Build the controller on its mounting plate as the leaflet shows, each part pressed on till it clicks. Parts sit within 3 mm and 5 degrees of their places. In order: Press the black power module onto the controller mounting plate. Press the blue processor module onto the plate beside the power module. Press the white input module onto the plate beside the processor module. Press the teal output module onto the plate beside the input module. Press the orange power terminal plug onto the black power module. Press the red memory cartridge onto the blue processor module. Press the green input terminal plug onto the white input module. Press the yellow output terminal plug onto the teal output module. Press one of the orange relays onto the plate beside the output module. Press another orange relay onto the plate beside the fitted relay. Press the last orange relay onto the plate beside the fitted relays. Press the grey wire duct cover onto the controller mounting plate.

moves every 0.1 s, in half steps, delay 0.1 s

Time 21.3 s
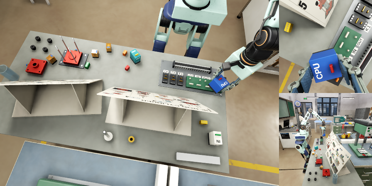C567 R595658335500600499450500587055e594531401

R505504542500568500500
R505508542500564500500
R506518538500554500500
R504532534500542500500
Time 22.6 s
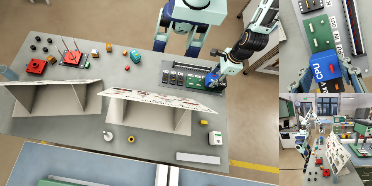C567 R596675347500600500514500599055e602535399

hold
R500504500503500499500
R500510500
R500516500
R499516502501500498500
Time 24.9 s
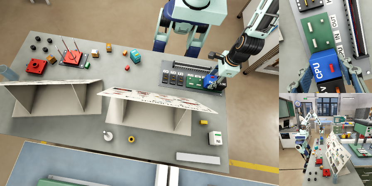C567 R596679347501600501514499599061e602537396

hold
R497490501
R499470502
R500456493
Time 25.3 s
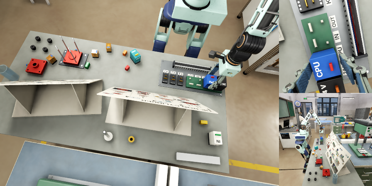C567 R596677347501600501514499599068e601536397

R500450478
R498456453501500503503
R497466426
R498480407500498500505
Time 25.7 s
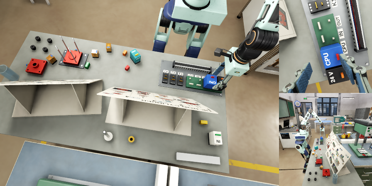C567 R596667340500600501514499599070e601534401

R495488397500496500500
R494492395
R495496393497496501500
R495500393497496501505
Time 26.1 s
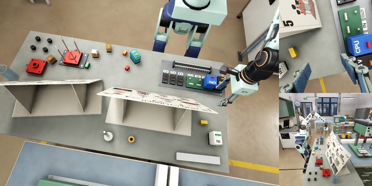C567 R595664317500600502512498599073e602542389

R497504394498496499500
R497508391
R495510393496498499500
R497514401496498499500
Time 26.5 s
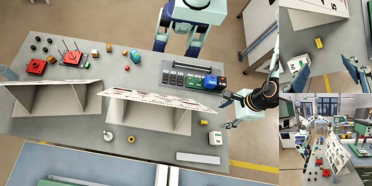C567 R594665294500600502509498600078e599558375

R499520412
R499526434497498501500
R499528458
R502520479
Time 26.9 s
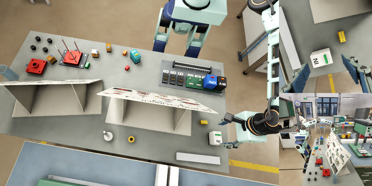C567 R594669277499600502507499600078e594578363

R501510491497500498500
hold
hold
hold
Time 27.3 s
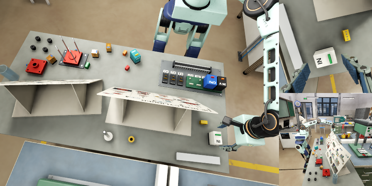C567 R594671276500600500507500600078e593582361

R500516500
R498532499500498500500
R498542499
R500542500
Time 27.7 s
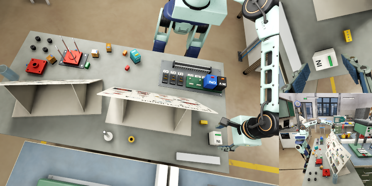C567 R594676276500600500507500600078e592584361

R499536502
R500528500
R500516500
hold
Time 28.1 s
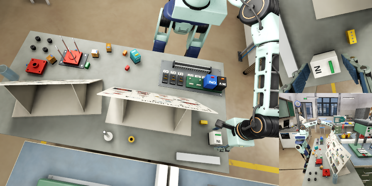C567 R594683276500600500507500600078e592588360

hold
hold
R500500500500500500460
R500500500500500500460
R500500500500500500460
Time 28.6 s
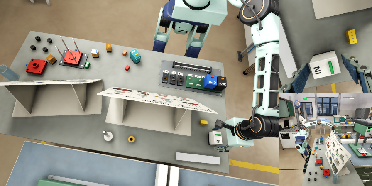C567 R594683276500600500507500600078e593588360

R500500500500500500460
R500500500500500500460
R500500500500500500490
R500496500500500500490
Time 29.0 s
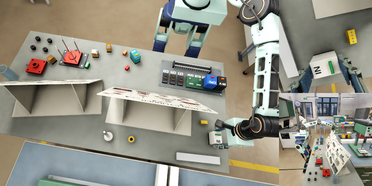C567 R594683276500600500507500600055e593588360

R500480500500500500490
R499460502
R498436513
R497420529
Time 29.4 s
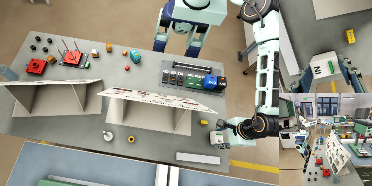C567 R593677276500600500507500600055e593582361

R494416552500502500500
R492426572e527394557
R490442585502502501500e525402563
R489456594503504502500
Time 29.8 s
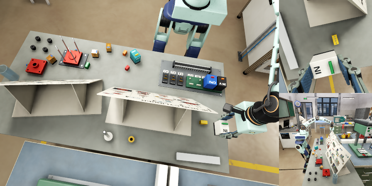C567 R592662286500600499507501600055e597564370

R487470600
R488480603503504499500
R487490605503504499500
R486498602502504501500
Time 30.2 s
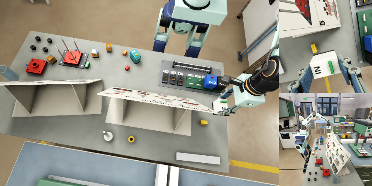C567 R590655308500600499510501599055e598544386

R488504603
R488508603502504501500
R487514600
R489520594503502499500
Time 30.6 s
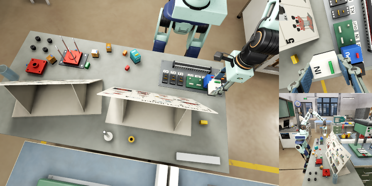C567 R587656331500600499513501599055e596532400

R492530576
R493540553
R497554529
R498564511
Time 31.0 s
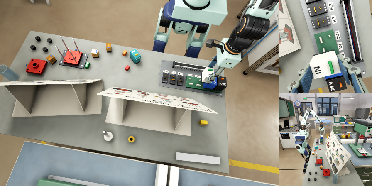C567 R585662347500600499514501599055e594528407

R500556500
R500540500500502500500
R499520502
hold
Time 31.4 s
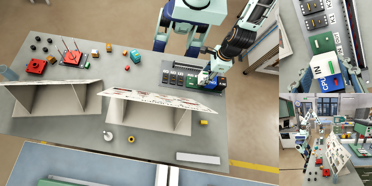C567 R585675349500600500515500599055e596534398

hold
hold
R500504500
R500510500501498498500
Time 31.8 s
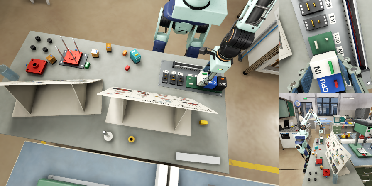C567 R585676349500600500515500599055e596534398

R501514498
R501516498
R500518500
R500522500
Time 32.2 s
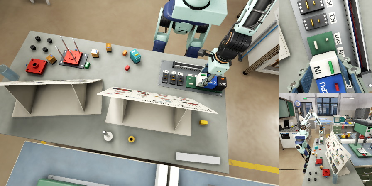C567 R585679349500600501514499599055e596535395

R502524501
R502530501
R500532500
hold
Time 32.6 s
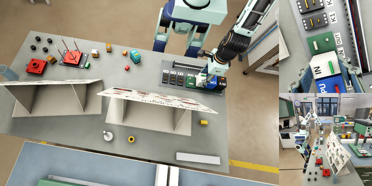C567 R585679349500600500514500599055e596536394

hold
R500512500500500500500
R500496500
R500492500
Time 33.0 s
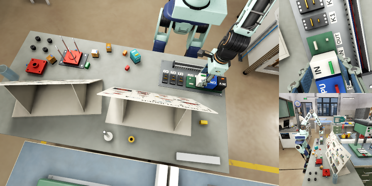C567 R585680349500600500514500599055e596536395

hold
hold
R500492500500500500513
hold
hold
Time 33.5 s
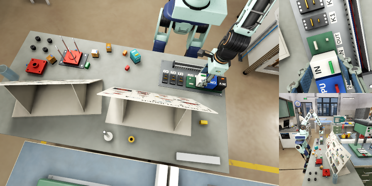C567 R585679349501600500514500599061e595536395

hold
R500492500
R500472500
R493458503
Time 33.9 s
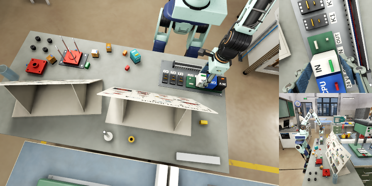C567 R585677349501600500514500599068e595535396

R482452509500498500500
R459458518502492501503
R433470527502486501500
R413480533500482500504
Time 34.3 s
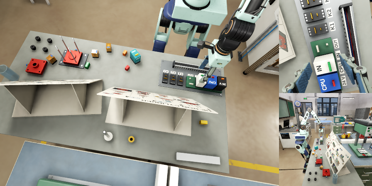C567 R578667351500600500510500600071e592529404

R405486537500480500500
R403490540502476501500
R403494540502474501500
R403496540502474501505
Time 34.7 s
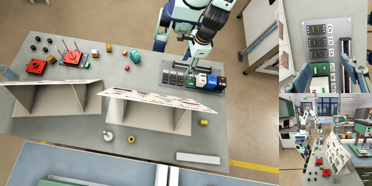C567 R557664360501600500493500600073e581525408

R403498540502472501500
R404500539502472501500
R400502541502472501500
R401504539502472501500
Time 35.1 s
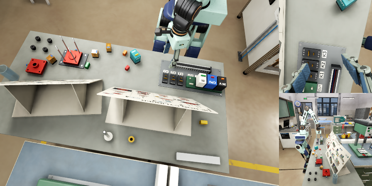C567 R536664368501600500472500596078e570524410

R404506539501472503500
R404508539501474503500
R404510539502478501500
R410514536502480501500
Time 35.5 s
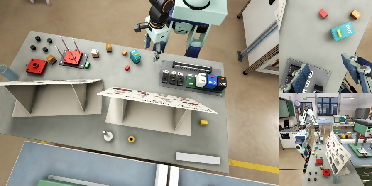C567 R511666378501600500452500588078e555526408

R423518532502484501500e455520484
R443520524501490503500e464518485
R464524514499494502500e470516487
R481520506
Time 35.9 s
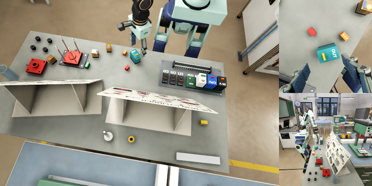C567 R499669383500600500444500583078e548529406

hold
hold
hold
hold
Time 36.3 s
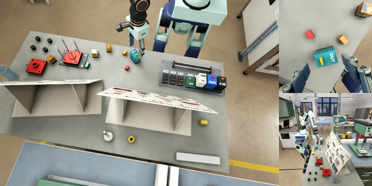C567 R497671383500600500444500583078e545531405

R498518499
R498534499
R498542499
R500542500
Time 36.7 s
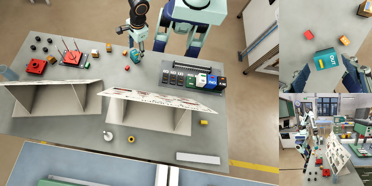C567 R497676383500600500444500583078e543533403

R499536502
R500528500
R500516500
hold
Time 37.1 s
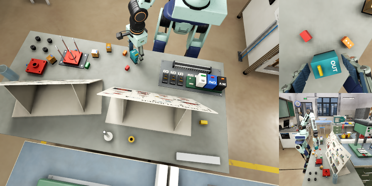C567 R497683383500600500444500583078e538537399

hold
R500500500
R500500500502500501460
R500500500502500501460
R500500500500500500460
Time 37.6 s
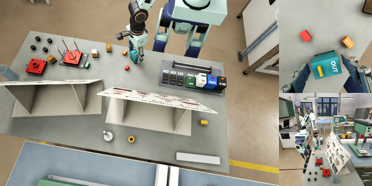C567 R497684383500600500444500583076e538538399

R500500500500500500460
R500500500500500500460
R500500500500500500490
R500498500500500500490
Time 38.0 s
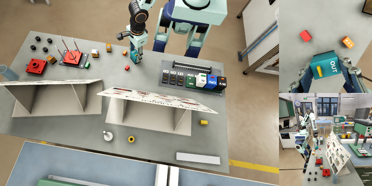C567 R497684383499600500444499583055e538538399

R500480500500500500490
R504458498500496500500
R524436490500486500500
R545424480501472498500
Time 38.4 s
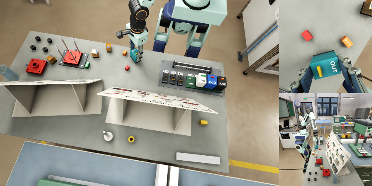C567 R497679383499600500443499582055e541535401

R569430470501452498500
R584444462501434498500
R585460464500426500500
R581470466501426498500
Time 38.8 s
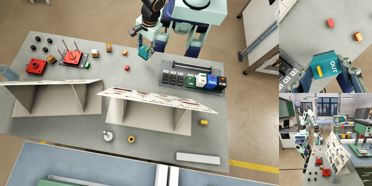C567 R511664377499600500418499558055e554526410

R574478466501428498500
R570484468501428498500
R569488470501428498500
R568490471499430497500
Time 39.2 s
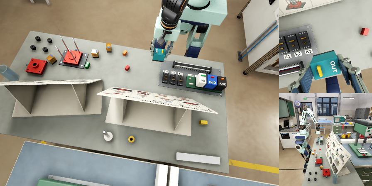C567 R528659370499600501400499504055e561522416

R568494471499428497500
R569496470501426498500
R570498468501428498500
R573500467501428498500
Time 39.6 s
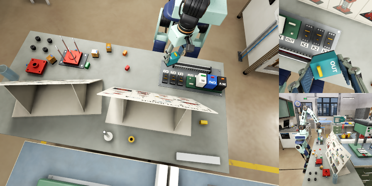C567 R543658364499600501413500451055e564522417

R577502468498428499500
R577504468498430499500
R577506468501436498500
R573510467501444498500
